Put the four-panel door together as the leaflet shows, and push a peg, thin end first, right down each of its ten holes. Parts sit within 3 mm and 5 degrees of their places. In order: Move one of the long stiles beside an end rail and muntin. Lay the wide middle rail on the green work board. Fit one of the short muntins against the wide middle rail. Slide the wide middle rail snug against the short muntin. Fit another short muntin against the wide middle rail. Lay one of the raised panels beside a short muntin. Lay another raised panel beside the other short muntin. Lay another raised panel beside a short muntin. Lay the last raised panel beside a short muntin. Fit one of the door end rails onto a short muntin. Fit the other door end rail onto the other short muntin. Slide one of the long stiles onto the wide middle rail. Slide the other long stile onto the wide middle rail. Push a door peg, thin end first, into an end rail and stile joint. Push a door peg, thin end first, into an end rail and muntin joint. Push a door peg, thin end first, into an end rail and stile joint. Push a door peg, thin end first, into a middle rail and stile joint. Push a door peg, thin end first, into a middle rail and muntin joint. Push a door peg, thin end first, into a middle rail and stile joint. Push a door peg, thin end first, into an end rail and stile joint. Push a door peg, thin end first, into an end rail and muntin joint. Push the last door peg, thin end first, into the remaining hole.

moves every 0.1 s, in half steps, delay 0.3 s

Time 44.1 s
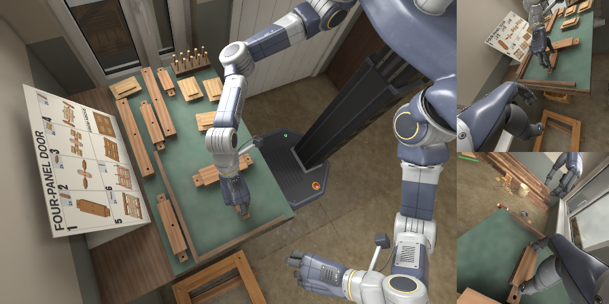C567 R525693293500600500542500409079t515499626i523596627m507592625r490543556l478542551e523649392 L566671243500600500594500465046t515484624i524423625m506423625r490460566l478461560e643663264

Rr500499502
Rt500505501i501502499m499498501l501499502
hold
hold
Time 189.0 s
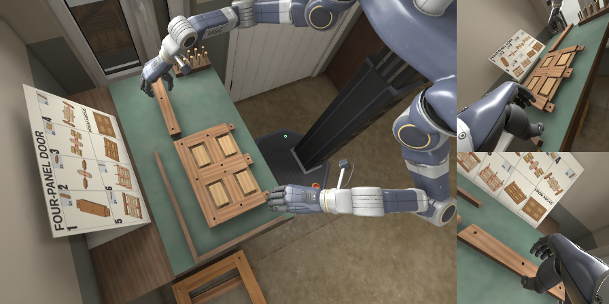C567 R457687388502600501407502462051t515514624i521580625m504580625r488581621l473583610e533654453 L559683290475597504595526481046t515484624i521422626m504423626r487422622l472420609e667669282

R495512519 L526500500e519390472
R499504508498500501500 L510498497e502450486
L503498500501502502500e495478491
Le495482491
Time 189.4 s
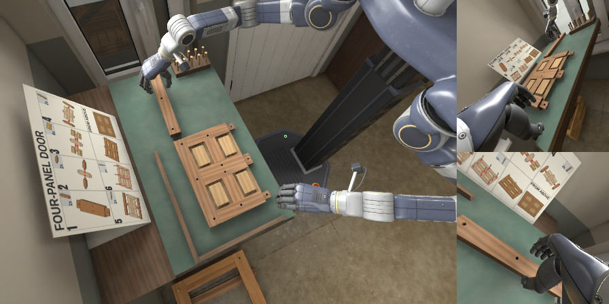C567 R455689393500600500407500463051t515514624i521580625m504580625r488581621l473583610e535655455 L565683291471595507592530476046t515484624i521422626m504423626r487422622l472420609e680636268

hold
hold
hold
hold
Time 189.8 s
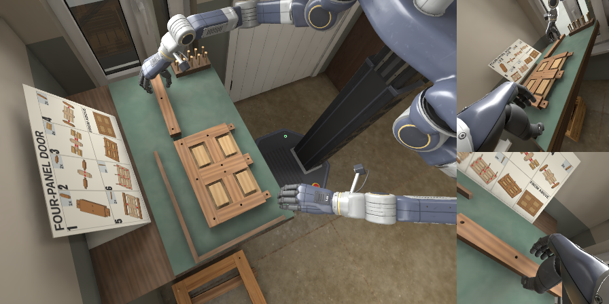C567 R454690394500600500407500463051t515514624i521580625m504580625r488581621l473583610e536656455 L566683290470595508592531475046t515484624i521422626m504423626r487422622l472420609e680627265

R501514502
R501530502
R501534502
R501528502
R501516502
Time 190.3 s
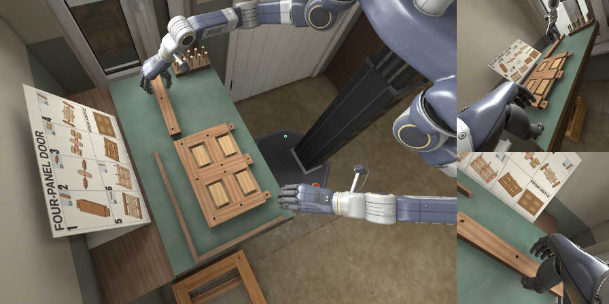C567 R454692394500600500407500463051t515514624i521580625m504580625r488581621l473583610e536657455 L566683290470595508592531475046t515484624i521422626m504423626r487422622l472420609e680627265

hold
hold
Rt500505500i500496500m500496500r500496500l500497500
Rt500506500i500495500m500495500r500495500
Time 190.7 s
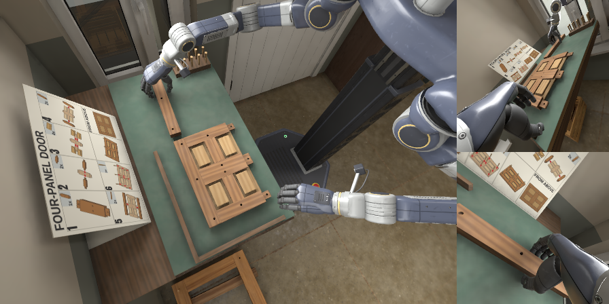C567 R454698394500600500407500463051t515514624i521580625m504580625r488581621l473583610e538659454 L566683290470595508592531475046t515484624i521422626m504423626r487422622l472420609e680627265

Ri500495500m500495500r500495500l500497500
Rt500504500i500495500m500495500r500495500l500497500
Rt500504500i500495500m500495500r500495500l500497500
Ri500495500m500495500r500495500l500497500
Rt500499500i499500500m500498500r499500500l500497500
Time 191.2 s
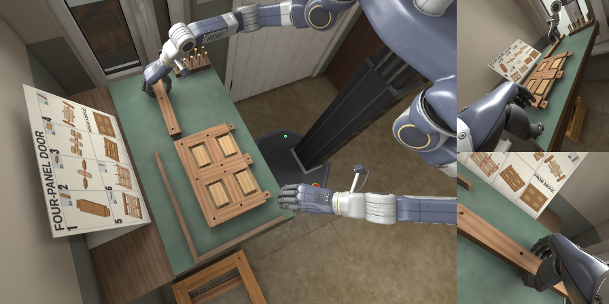C567 R454698394500600500407500463041t515519624i521575625m504575625r488575622l473580610e538659454 L566683290470595508592531475046t515484624i521422626m504423626r487422622l472420609e680627265

Rt500512498i500495499m500498499r500498500l500492500
Rt502525493i500488497m500495498r500497499
Rt503535488i500483495m500492497r501495499
R503496500t503533489r500495499
R502478499i499482495m500490497 Le495490494
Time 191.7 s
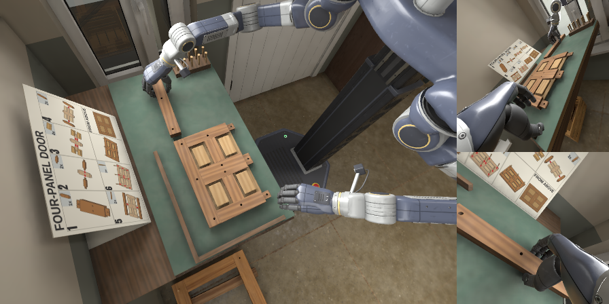C567 R454697394500600500407500463037t515519625i521572625m504572625r487573622l473576610e538659454 L566683290470595508592531475046t515484624i521422626m504423626r487422622l472420609e680627265

R503456498 Le493482491
R515444493t502533488r501495499l500498499 Le490480490
R533444481 L503500500e493482491
R559460465500498500500 Le490480490
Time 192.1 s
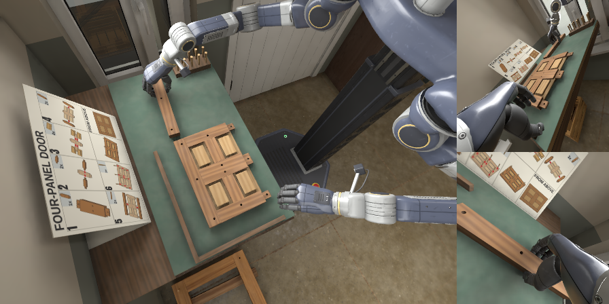C567 R454696394500600500407500463033t516523624i521570625m504571625r487571622l473571610e538659454 L566683290470595508592531475046t515484624i521422626m504423626r487422622l472420609e680626265

R581478451
R590488443t500532489e506514495 Le490480490
R592490442e503512490
R590494443499498498500e500514484
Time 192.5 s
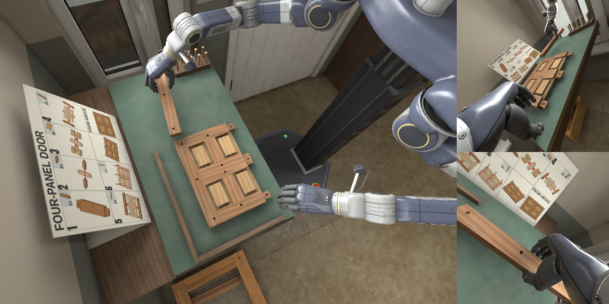C567 R462685390500600500407500462032t517523624i521571625m504570625r488570622l473570609e537657456 L566683290470595508592531475046t515484624i521422626m504423626r487422622l472420609e678622263

R590496443e498516478
R592498445502498499500t499533488e493516472
R592498445e487512467
R590498443499498498500e483512460
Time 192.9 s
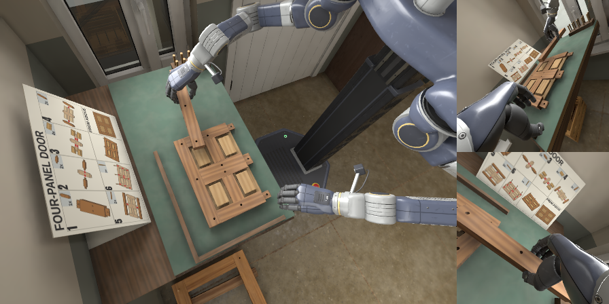C567 R481683377499600500408499462032t517523624i521571625m504570625r488570622l473570609e538660454 L566683290470595508592531475046t515484624i521422626m504423626r487422622l472420609e677619262

R590498443499498498500e483512452
R592500445e482512442
R592504445500498500500e482512435
R590508443500496500500e484514428
